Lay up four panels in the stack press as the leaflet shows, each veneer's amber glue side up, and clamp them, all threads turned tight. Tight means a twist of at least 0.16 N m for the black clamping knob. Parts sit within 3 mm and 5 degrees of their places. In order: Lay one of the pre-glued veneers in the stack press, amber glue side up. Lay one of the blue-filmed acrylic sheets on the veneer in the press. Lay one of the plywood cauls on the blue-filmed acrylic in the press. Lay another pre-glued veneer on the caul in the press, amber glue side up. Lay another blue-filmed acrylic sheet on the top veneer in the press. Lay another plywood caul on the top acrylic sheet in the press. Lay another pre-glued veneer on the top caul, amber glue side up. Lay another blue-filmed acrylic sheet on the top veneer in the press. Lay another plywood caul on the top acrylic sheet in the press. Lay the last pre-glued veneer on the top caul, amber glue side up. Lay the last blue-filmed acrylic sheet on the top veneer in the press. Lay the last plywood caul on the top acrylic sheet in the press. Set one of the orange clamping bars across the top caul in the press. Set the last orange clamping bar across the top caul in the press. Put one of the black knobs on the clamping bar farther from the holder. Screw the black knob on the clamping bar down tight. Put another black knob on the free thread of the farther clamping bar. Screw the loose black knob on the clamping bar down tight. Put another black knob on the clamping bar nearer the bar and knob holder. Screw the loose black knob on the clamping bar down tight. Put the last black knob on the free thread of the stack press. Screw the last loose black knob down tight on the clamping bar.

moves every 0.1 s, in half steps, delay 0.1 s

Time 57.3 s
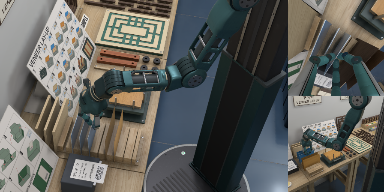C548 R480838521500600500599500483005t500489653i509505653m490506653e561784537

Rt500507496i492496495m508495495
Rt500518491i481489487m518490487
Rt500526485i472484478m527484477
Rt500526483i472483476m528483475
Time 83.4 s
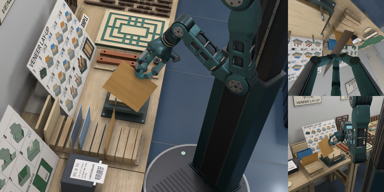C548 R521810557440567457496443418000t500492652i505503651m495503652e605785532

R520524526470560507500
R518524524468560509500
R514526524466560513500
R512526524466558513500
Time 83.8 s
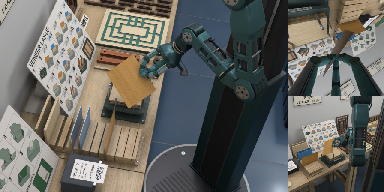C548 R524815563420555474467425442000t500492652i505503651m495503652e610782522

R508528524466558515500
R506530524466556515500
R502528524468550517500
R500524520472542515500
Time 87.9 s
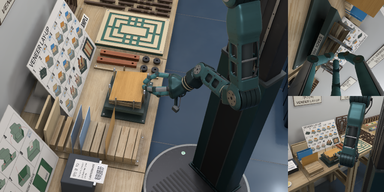C548 R529843572405526517474403504013t500485653i513507652m488507652e601779510

R522452494501488472500
R508446494507478468500m498501500
R490452494517464472500
R474464496526448478500
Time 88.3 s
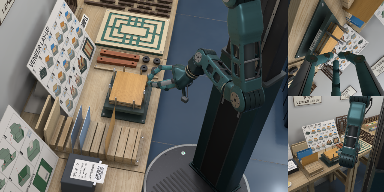C548 R533833571411545507455411497017t500483653i514508652m486508652e603777507

R458478493532436485500
R448488489536428489500
R442490485538424493500
R440490481538424495500
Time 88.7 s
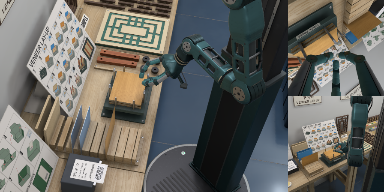C548 R525829568420556479458422454017t500483653i514508652m486508652e607782520

R438488477538426495500
R436488473538426495500
R433486471538426497500
R431486465538426497500
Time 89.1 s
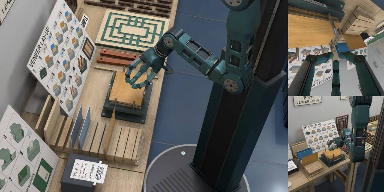C548 R512827562440567456492441420017t500483653i514508652m486508652e601786535

R429486459538426497500
R429488453540426497500
R429488449540426497500
R429488443540426497500
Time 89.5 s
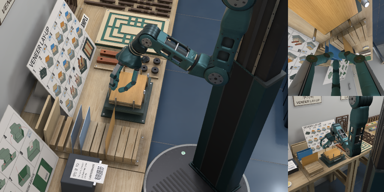C548 R498825552468582453538466414017t500483653i514508652m486508652e587788545

R431490437542428497500
R431494431542428497500
R433502425542428497500
R437508423542430499500
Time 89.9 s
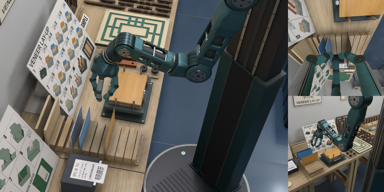C548 R484824538492595470578487439017t500483653i514508652m486508652e568786546

R447512427540436499500
R457514437534446501500
R471514455524462500500
R483512472514476500500
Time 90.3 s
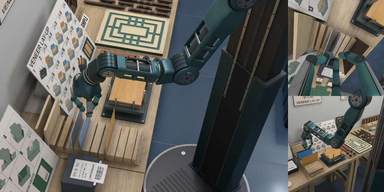C548 R474827524500600496597499477017t500483653i514508652m486508652e555782538

R492506488
hold
R500498500500500502500
hold
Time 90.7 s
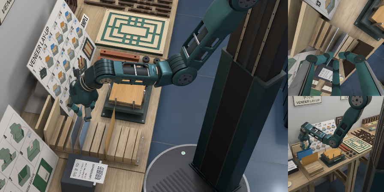C548 R473828522501600500599500484017t500483653i514508652m486508652e553780536

hold
hold
R500508500
R502516500
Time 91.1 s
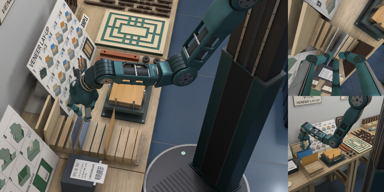C548 R472828522500600501599500484017t500483653i514508652m486508652e553781536

R502528500
R502536500
R500538500
R500534500t500503500i498499500m502499500
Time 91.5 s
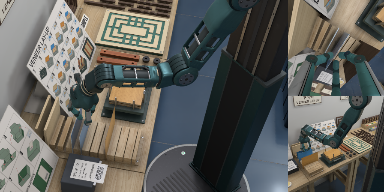C548 R473834522500600501599500484017t500483653i514508652m486508652e554781536

R500522500t500506500i496498500m504498500
R500512500
R500504500t500506500i496498500m504498500
R500502500t500505500i496498500m504498500
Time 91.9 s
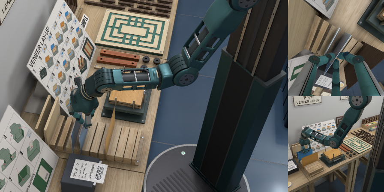C548 R473838522500600501599500484009t500489653i511507652m489507652e554781536

Rt500501500i496498500m504497500
Ri501500500m505497500
Rt500500499m506497499
Rt500509496i492496496m507496495
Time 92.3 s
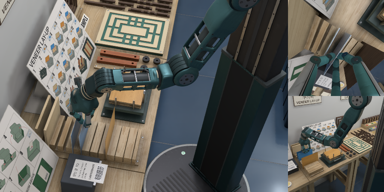C548 R473838522500600501599500484005t500489653i510506653m491505654e554781536

Rt500518491i480489488m519489486
Rt500526484i471484478m528484476
Rt500527482i472484476m529483474
R500490500
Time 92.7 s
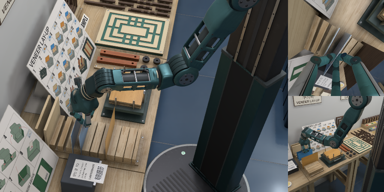C548 R473838522500600501599500484000t500491653i506503651m494503652e554781536

R500476500m527484476
R500452500t500526483i473485477
R500428500
R500402502498502500500
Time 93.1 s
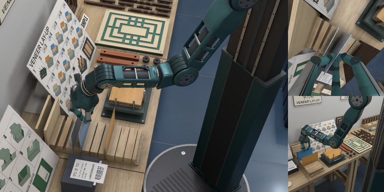C548 R473831522500600501599500484000t500491653i506503651m494503651e554781536

R504388506498504502500
R512388518494510506500
R521398532490520508500
R535424553482534512500
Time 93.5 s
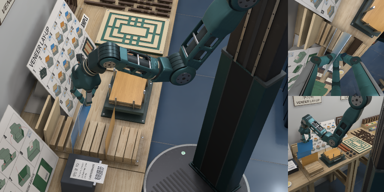C548 R474809524496600497598503479000t500491653i506503651m494503651e552780536

R543450567474546516500
R549476573466552515500
R549492569462554515500
R547506563460554513500
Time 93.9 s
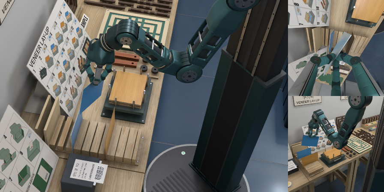C548 R483799538482596479585505447000t500491653i506503651m494503651e559783542

R545512557460554511500
R543518553460554509500
R543520547460554507500
R543520543458554507500
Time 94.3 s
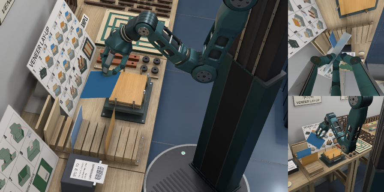C548 R491802549463585463557489419000t500491653i506503651m494503651e575787547

R545522541458554507500
R545524537458554507500
R543524531460554507500
R541524529460554507500
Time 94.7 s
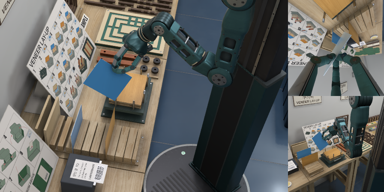C548 R500806558443570457524464410000t500491653i506503651m494503651e590788544

R542524527458554507500
R542524525458554505500
R540526521458554505500
R538526519460554507500
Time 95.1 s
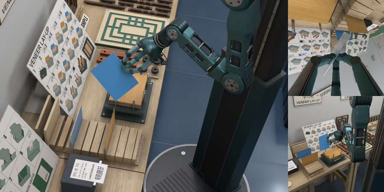C548 R508810564424554464492437422000t500491653i506503651m494503651e602786535

R538526517458554507500
R536526515458554507500
R534528515458554509500
R532530515458554509500
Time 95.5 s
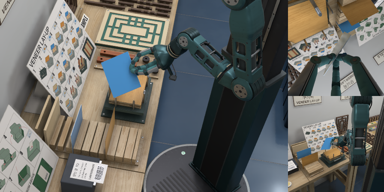C548 R515816568411542483470417453000t500491653i506503651m494503651e608783525

R530532515460554507500
R526532514464550507500
R524530512468542507500
R518524510476530506500
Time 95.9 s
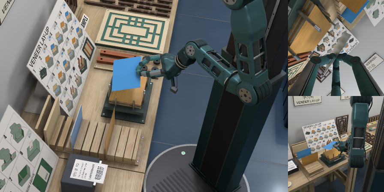C548 R521822572407535507465407492000t500491653i506503651m494503651e611780517

R510516506484520502500
R504508504
R500502502498502500500t500527482i474484477
R500500500i474484477m526483476
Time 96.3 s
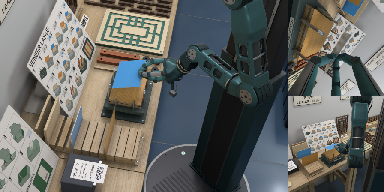C548 R523825573407535515466406505000t500491653i506503651m494503651e611779514

Ri474484477m526483476
Ri474484477m526483477
Ri474484477m526483477
Ri474484477m526483477
Ri474484477m526483477
Ri474484477m526483477
R498506500i474483477m526483477
R498512502500500498500i474483477m526483477
R498524502500500496500i474483477m526483477
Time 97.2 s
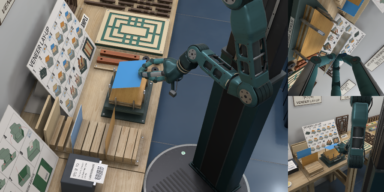C548 R523826573407535515466406505000t500491653i506503651m494503651e611779515

R498534500498500494500i474483477m526483477
R498540500498500494500i474483477m526483477
R496540502498500496500i474483477m526483477
R498534500500500496500i474483477m526483477
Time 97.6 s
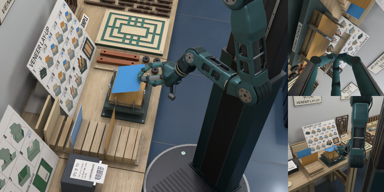C548 R523832573409538515463407506000t500491653i506503651m494503651e611780517

R500524500i474483477m526483477
R500514500i474483477m526483477
Rt500521487i480487484m520487484
R500502500t500507496i493495495m507495495
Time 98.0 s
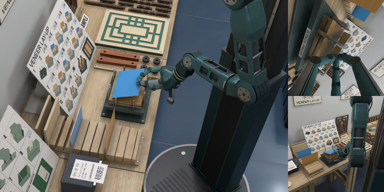C548 R522838573409539515461408506000t500491653i506503651m494503651e611781519

R500502500t500499500i501500500m499500500
Rt500499500
Rt500499500i501501500m499501500
Rt500499499i502501499m498501499
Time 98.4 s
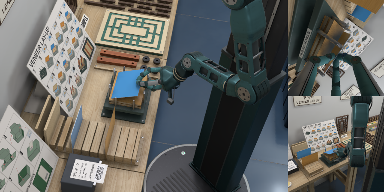C548 R522838573409539515461408506003t500488653i507504651m493504652e611781519

Rt500497499i504502500m496502500
Rt500497499i506503501m495503500
hold
Ri502501501
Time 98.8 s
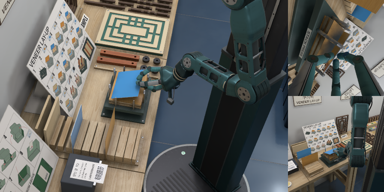C548 R522838573409539515461408506012t500485653i512507651m489507652e611781519

Rm499501501
R504504500
R510508498
R518512496
R528512495
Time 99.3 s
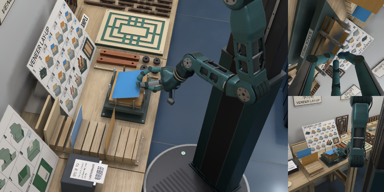C548 R523839573409539515461408506014t500484652i513507652m487508653e610780518

R536502493498500496500
R540484491498498492500
R534458493500496488500
R524440494502492484500t500497500i503502500m497502500
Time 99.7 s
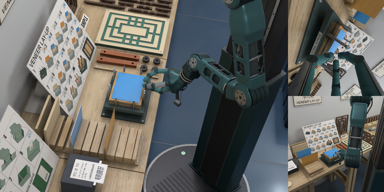C548 R530839572410542514458409506014t500484652i513507652m487508653e607779511

R502440496508478482500t500496500i504502500m496502500
R476450496516462484500
R450470495526442490500
R430488495532430495500
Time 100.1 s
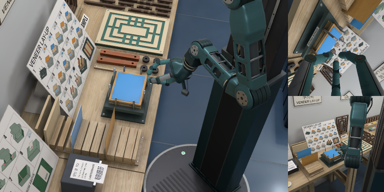C548 R531828570415552504448415493021t500481652i516509652m484509653e609779513

R418498490536422497500
R412498486540420499500
R410496484542422499500
R406492480542422499500
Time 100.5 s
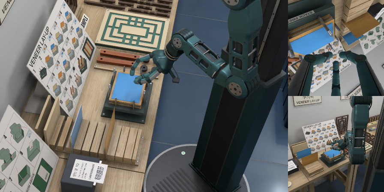C548 R515826567423557472463424446023t500480652i517510652m483510653e603785531

R402490474542422499500
R401490470544424499500
R399490464546424499500
R397490460548426499500
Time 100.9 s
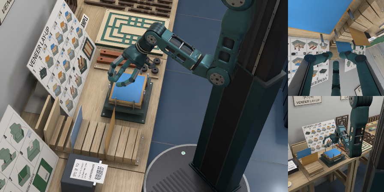C548 R496825561445570454504447415023t500480652i517510652m483510653e587788545

R397488452548426499500
R399488446550428499500
R399490440552428501500
R401494436552430501500
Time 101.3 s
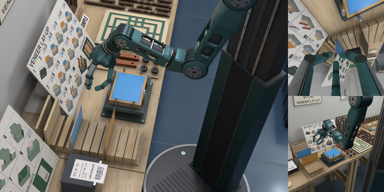C548 R475823551471586459551478417023t500480652i517510652m483510653e564785549

R403502430554430501500
R409508428554432503500
R421516431548436505500
R433520439542446507500
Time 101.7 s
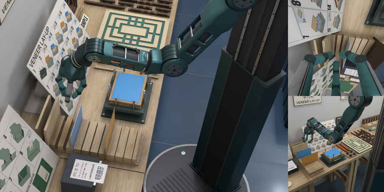C548 R455824537485598484587505451023t500480652i517510652m483510653e544777542

R453520457530460507500
R472514473518474504500
R490510490508488504500
hold
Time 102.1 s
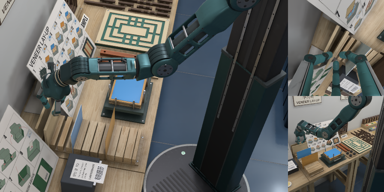C548 R444827527484599503597516483023t500480652i517510652m483510653e535770535

R502502502
hold
hold
R500506502
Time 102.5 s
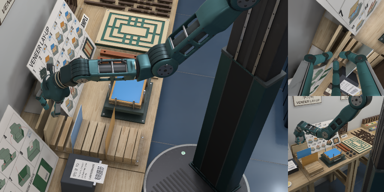C548 R444827526482598503597518485023t500480652i517510652m483510653e536770535

R500512502
R500520502
R500526500498502500500
R500528500
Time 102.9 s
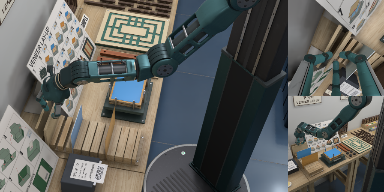C548 R444831527482598503597518484023t500480652i517510652m483510653e536770535

R500526502t500503500i498499500m503498500
R502518502t500505500i496498500m505497500
R502510500t500505500
Rt500505500i496498500m505497499
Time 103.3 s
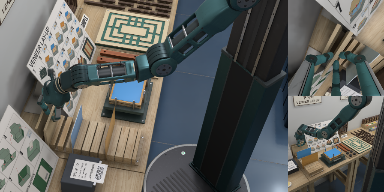C548 R444835527483598503597518484017t500484653i514508652m486508653e535770535

R500502500t500499500i496498500m505497499
R500502500t500499499i496497500m505497499
Ri495497500m505497500
Ri495497500m505497500
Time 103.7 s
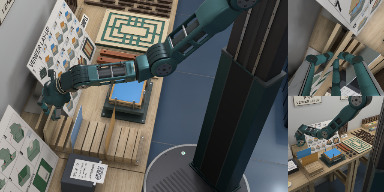C548 R444836527483598503597518484012t500482653i511506653m490506653e535770535

Ri495497500m505497500
Ri498499499m502499499
Rt500511495i487493491m513492491
Rt500521490i477487482m524486481
R498492498500500496500t500527484i471483474m530483473
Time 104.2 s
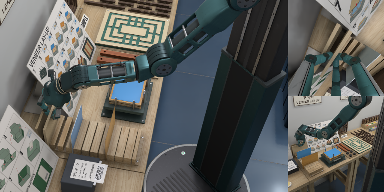C548 R444836527483598503597518484005t500482653i506504652m494504652e535770535

R498482498498500492500t500526485i472484475m529483474
R494462496496500488500t500526485
R494442496496500484500
R500420494498500486500
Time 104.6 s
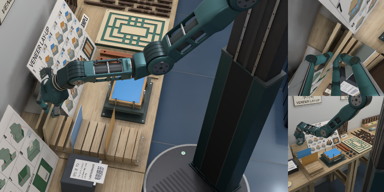C548 R444831526490599501598510483003t500483652i505503651m495503652e532768535

R512404494498500488500
R532398499498502494500
R546398505498508502500
R560414521494518510500
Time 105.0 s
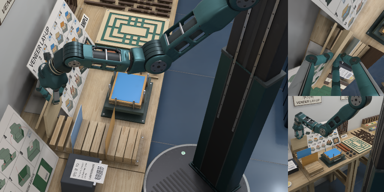C548 R448811526496600500598504482003t500483652i505503651m495503652e530766535

R565430539488528516500
R567454559480540522500
R561472569472548525500
R559490569466550525500
